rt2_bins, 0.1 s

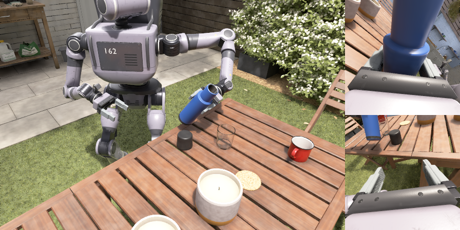R 341 21 803, 36 87 -34, 92 -38 0, 94. L 368 394 886, 76 -64 -7, -51 -66 55, 76. Camera 1278 343 1428, -83 -6 -55, -7 100 1

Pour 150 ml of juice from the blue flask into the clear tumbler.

0 128 128 128 128 128 128 1 130 134 121 113 137 129 106
